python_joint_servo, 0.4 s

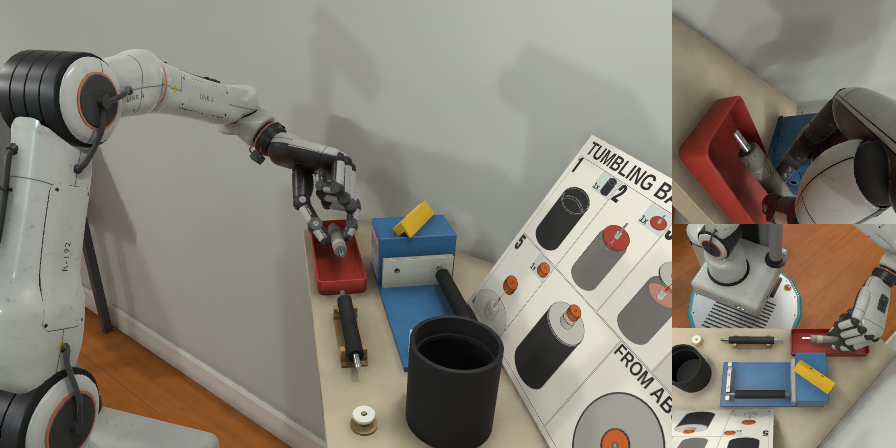R joints -89 19 92 -91 108 31, 276 482 50, 36 -54 -76, 90 41 13, 6, tips 22 48 176, 22 86 177, 10 64 89, -14 61 79, -31 60 73. Torso joints 241. Camera 535 -345 487, -27 86 -43, 96 29 -1
arm.servo_j([-1.554, 0.326, 1.603, -1.583, 1.877, 0.540])
arm.gripper.move(0.006)
arm.move_thumb(0.022, 0.048, 0.176)
arm.move_index(0.022, 0.086, 0.177)
arm.move_middle(0.010, 0.064, 0.089)
arm.move_ring(-0.014, 0.061, 0.079)
arm.move_little(-0.031, 0.060, 0.073)
torso.move(0.241)

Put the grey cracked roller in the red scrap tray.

arm.servo_j([-1.553, 0.336, 1.628, -1.571, 1.846, 0.586])
arm.gripper.move(0.007)
arm.move_thumb(0.022, 0.047, 0.176)
arm.move_index(0.022, 0.087, 0.177)
arm.move_middle(0.010, 0.063, 0.089)
arm.move_ring(-0.014, 0.061, 0.080)
arm.move_little(-0.030, 0.059, 0.073)
